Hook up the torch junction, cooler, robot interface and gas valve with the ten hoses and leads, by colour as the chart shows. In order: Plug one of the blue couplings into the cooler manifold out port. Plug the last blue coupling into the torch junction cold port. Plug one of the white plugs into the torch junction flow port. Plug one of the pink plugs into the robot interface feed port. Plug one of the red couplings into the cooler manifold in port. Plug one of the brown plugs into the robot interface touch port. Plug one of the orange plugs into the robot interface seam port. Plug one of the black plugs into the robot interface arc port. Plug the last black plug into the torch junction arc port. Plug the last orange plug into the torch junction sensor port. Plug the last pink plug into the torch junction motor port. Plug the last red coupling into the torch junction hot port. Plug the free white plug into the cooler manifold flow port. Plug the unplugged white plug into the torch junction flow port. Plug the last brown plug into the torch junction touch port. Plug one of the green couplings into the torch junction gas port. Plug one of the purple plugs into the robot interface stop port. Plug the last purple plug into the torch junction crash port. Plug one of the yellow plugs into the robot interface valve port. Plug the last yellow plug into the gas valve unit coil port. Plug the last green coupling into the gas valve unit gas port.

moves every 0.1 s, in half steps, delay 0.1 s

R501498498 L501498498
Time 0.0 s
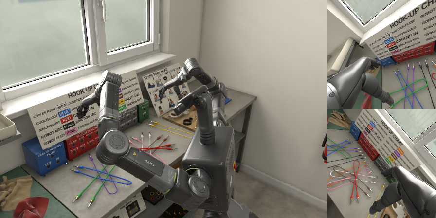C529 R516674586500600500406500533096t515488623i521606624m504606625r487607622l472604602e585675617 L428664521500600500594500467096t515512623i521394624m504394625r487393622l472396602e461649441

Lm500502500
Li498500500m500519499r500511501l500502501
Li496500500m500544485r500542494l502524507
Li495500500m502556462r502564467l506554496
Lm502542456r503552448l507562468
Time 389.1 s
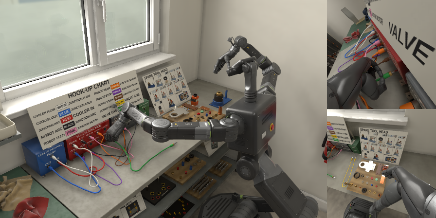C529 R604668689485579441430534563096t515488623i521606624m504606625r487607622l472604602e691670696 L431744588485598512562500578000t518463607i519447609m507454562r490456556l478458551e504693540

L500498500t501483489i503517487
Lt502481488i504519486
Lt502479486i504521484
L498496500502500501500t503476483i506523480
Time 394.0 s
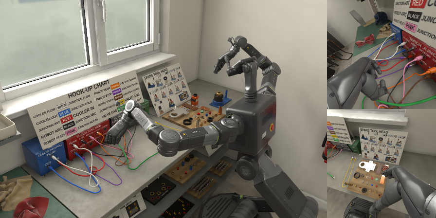C529 R604668689485579441430534563096t515488623i521606624m504606625r487607622l472604602e691670696 L439722554480597515562500578008t518470606i518436608m506457574r490460566l478461560e512687504

L516502371
L518508376500500498500
L520520384
L520530394
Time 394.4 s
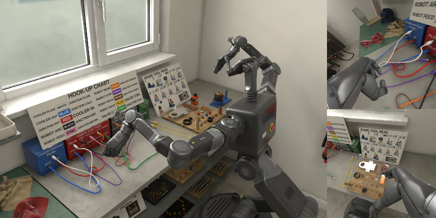C529 R604668689485579441430534563096t515488623i521606624m504606625r487607622l472604602e691670696 L443723526481597515562500578008t518470606i518436608m506457574r490460566l478461560e523689487

L518538411498500499500
L516538430
L511530452
L507520470500498500500
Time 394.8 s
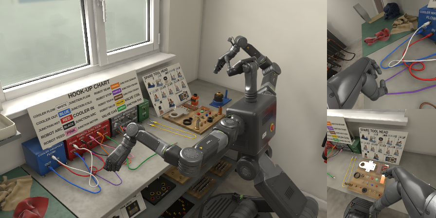C529 R604668689485579441430534563096t515488623i521606624m504606625r487607622l472604602e691670696 L446731510482597514562500578008t518470606i518436608m506457574r490460566l478461560e533691476

L505510485
hold
hold
L502498500
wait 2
L499506502i500502499
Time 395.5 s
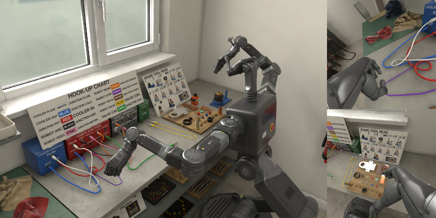C529 R604668689485579441430534563096t515488623i521606624m504606625r487607622l472604602e691670696 L446733507482597514562500579008t518470606i518436608m506457574r490460566l478461560e536691474

L493514504t500495498i501506497m500500498r500500499l501499498
L485528508500498500500t500500499i500502499m499500500r500500501l501500500
L481538509500496500500t501494498i501506498m500500498r500500499l501500498
L478544511t500501501i500498502m500500501r500500501l500500501
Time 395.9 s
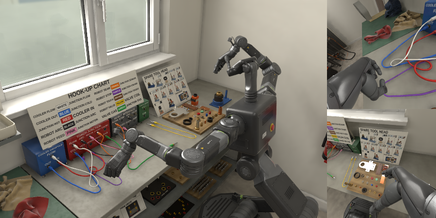C529 R604668689485579441430534563096t515488623i521606624m504606625r487607622l472604602e691670696 L445736507482597514561500579004t518467605i518440606m506457573r490460565l479461559e535691475

L478546509500496500500
L483542508l500500501
L489538505
L495532503
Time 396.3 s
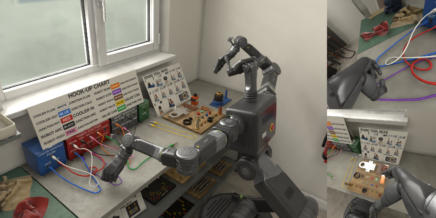C529 R604668689485579441430534563096t515488623i521606624m504606625r487607622l472604602e691670696 L441745509482597514559500580005t518468606i518438608m506457574r490460566l479461560e530691479

L499526502
L502516500
L502510500
L502504500
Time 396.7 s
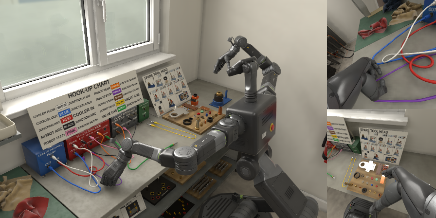C529 R604668689485579441430534563096t515488623i521606624m504606625r487607622l472604602e691670696 L440751510482597514559500580005t518468606i518438608m506457574r490460566l479461560e529692480

hold
Li499500500
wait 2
Lt500495500i501505500
hold
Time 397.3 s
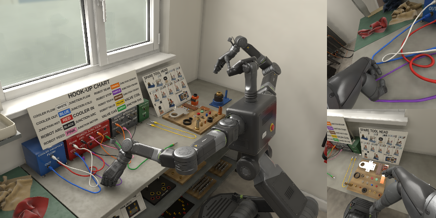C529 R604668689485579441430534563096t515488623i521606624m504606625r487607622l472604602e691670696 L440752509482597514559500580005t518468606i518438608m506457574r490460566l479461560e529692480

hold
Li500505500
Li500505500
hold
